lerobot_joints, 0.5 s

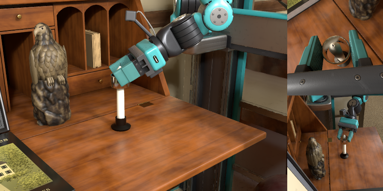R joints -52 43 134 59 -9 -98, 622 33 140, 78 -38 -50, -44 -90 0, 45. Torso joints 594. Camera 1093 670 375, -61 -71 -34, -76 65 1
{"j1.pos": -51.6, "j2.pos": 43.1, "j3.pos": 134.4, "j4.pos": 59.1, "j5.pos": -9.3, "j6.pos": -98.4, "grip.pos": 48, "t1.pos": 594.3}

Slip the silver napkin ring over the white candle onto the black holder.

{"j1.pos": -51.8, "j2.pos": 60.0, "j3.pos": 129.4, "j4.pos": 61.4, "j5.pos": -14.9, "j6.pos": -87.8, "grip.pos": 38, "t1.pos": 594.4}
